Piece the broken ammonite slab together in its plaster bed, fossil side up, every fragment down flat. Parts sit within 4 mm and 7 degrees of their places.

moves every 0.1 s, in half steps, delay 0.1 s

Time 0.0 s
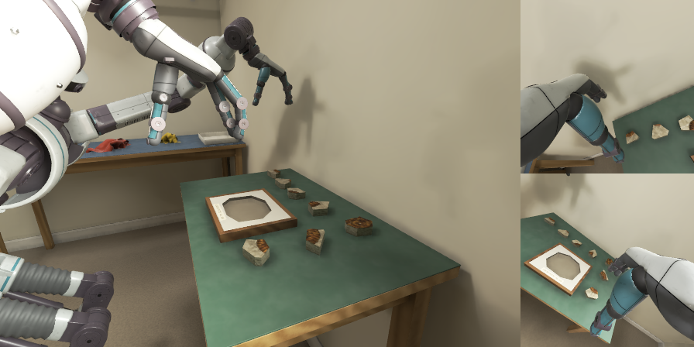C518 R473516363500600500589500545119t521486652i530630654m506630655e406534273 L511506497500600500411500455119t522514652i530370654m506370654e403501546

hold
R506506513500498500500t500503501i500497501m500496500 L495512504500498500500t500497501i500503501m500504500
R515514533500492500500t500507501i500493501m500493500 L488534508500496500500t500493501i500507501m500507500
R525526561500486500500t500510501i500490501m500490500 L480562517500494500500t500490501i500510501m500510500
R534536584500482500500t500511500i500490500m500489500 L473584526500492500500t500489500i500510500m500511500
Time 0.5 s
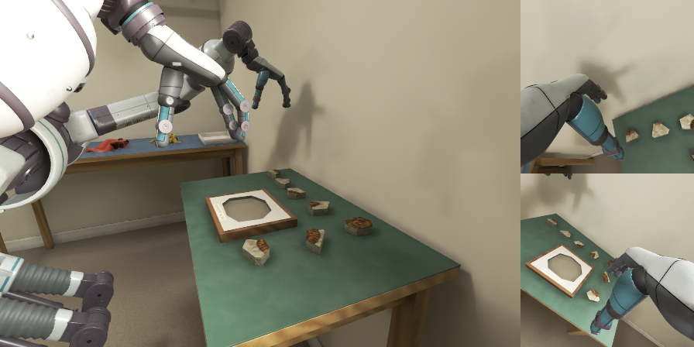C518 R475518367500600500588500548113t521491653i530624655m506625654e408533274 L510510498500600500412501453113t522509653i530376655m506375654e402503547

R540542596500478500500t500510500i500490500m500489500 L468598530498490501500t500490500i500510500m500511500e474554549
R543544599499478498500t500511500i500490500m500489500 L465602528498488501500t499490500i500510500m500511500e470552548
R543546599501478497500t500511500i500489500m500489500 L465604527501488502500t500489500i500511500m500511500
R542546602502476499500t500506500i500497500m500495500 L465602527501490502500t500489500i500511500m500511500
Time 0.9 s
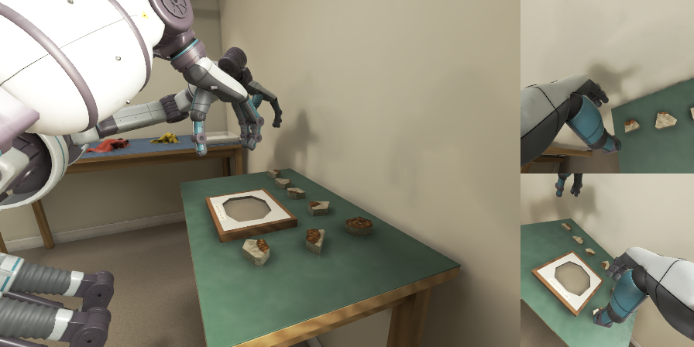C518 R483527387500600499580501561086t521505653i530611655m506611654e416525278 L503531504501600500415501447086t521496653i530389655m506389654e396514557

R542546602502476499500t500505500i500497500m500495500 L465602527499490503500t500488500i500511500m500511500
R545544603502476499500t500502500m500499500 L466596526498490501500t500498500i500501500m500501500e471550533
R545544603501478497500t500509500i500494500m500497500 L473580521500490500500t500488499i500507499m500504499e473538528
R542544602501478497500t500501500i500499500 L480558515t500501500i500502500m500502500e479528520
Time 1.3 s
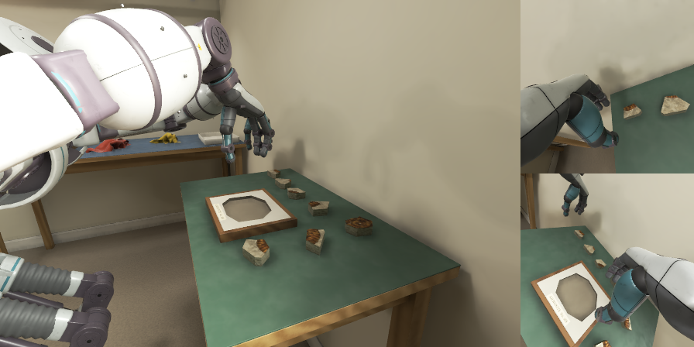C518 R492537408499600499568501574075t522511653i530606655m506606655e427515287 L496552509501600500420500440067t521485653i530399655m506398654e390526565

R542544600502476499500t500503500i500499500e565474563 L488534508501496502500t500497500i500504500m500505500
R544546601502476499500t500497500 Lt500493500i500505500
R544548601502478499500 Lt501483498i500511499m500505499
R544544601503478497500 Lt500499500i500501500m500501500
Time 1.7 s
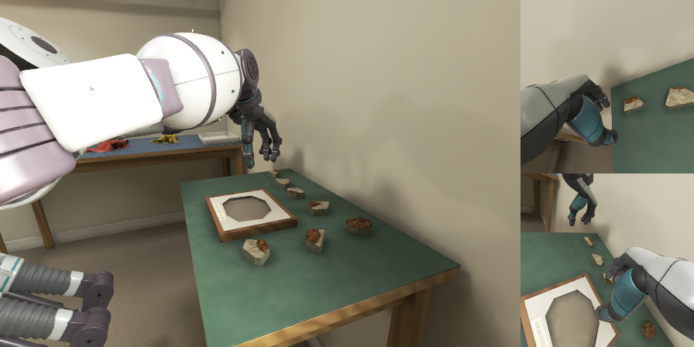C518 R500547429499600499555501584071t521513653i530604655m506604655e442508301 L493558511500600500421500438054t522478653i530405655m506403654e387531568

R542544602503476497500 Lt500507500i500495500m500499500
R542544602502476499500e564500591
R545544603502478499500
R545546603502478499500
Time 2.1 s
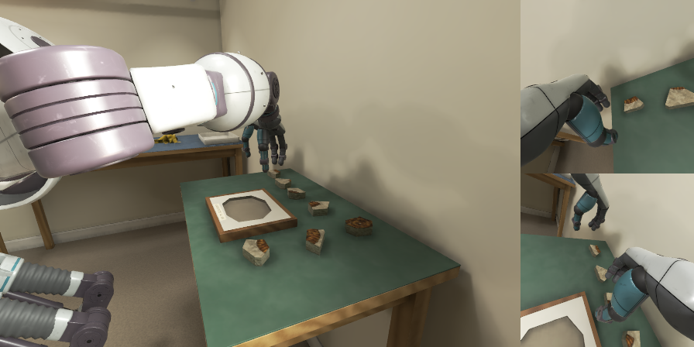C518 R508555448499600499542501591072t521512653i530604655m506604655e455505319 L493557511500600500421500438057t522480653i530403654m506403654e387530568

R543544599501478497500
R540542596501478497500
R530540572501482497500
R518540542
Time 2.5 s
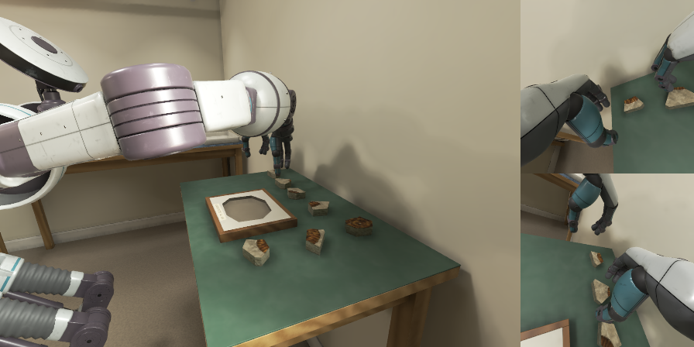C518 R517565471499600499525501597072t521512653i530604655m506604655e466507340 L494558511500600500421500438059t521482653i530402654m506403654e387530568

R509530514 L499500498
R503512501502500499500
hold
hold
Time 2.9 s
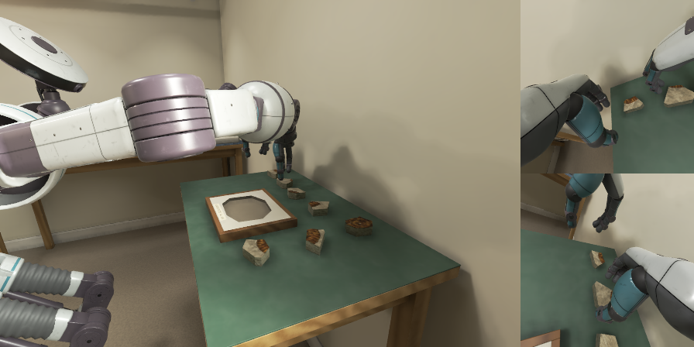C518 R519570474500600500523500597072t521512653i530604655m506604655e468509346 L494558510500600500421500438059t521482653i530402654m506403654e387530568

hold
hold
R515500506e506510511 L508500485500506500500
R531500511500502500500 L513500470500512500500
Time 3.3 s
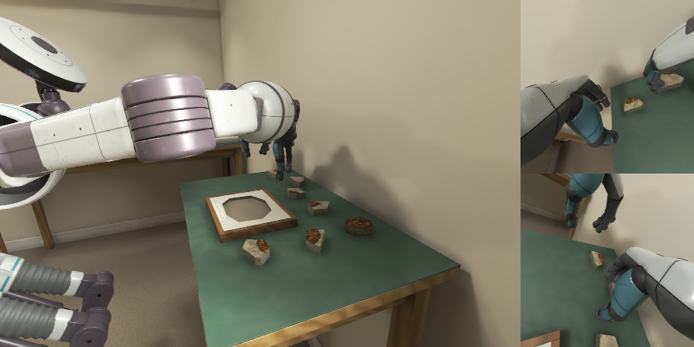C518 R519570474500600500523500597072t521512653i530604655m506604655e468509345 L494558510500600500421500439059t521482653i530402654m506403654e387530568

R546502517 L516500467500514500500
R552502517500504500500 L515500474497512499500
R541506516 L510500484497508499500
R527508510
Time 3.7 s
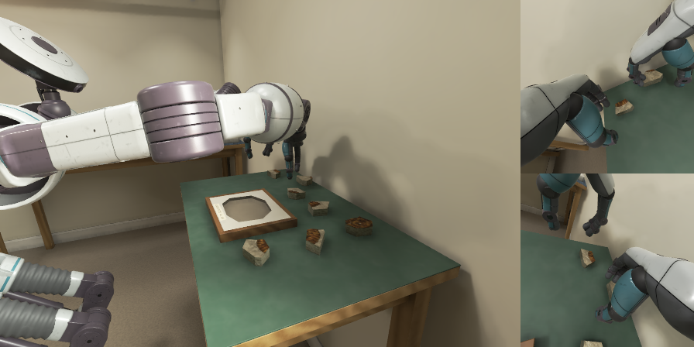C518 R528571478499600500525500597072t521512653i530604655m506604655e470511352 L497558504500600500416500446059t522482653i530402654m506402654e390531565

R512506504
hold
hold
hold
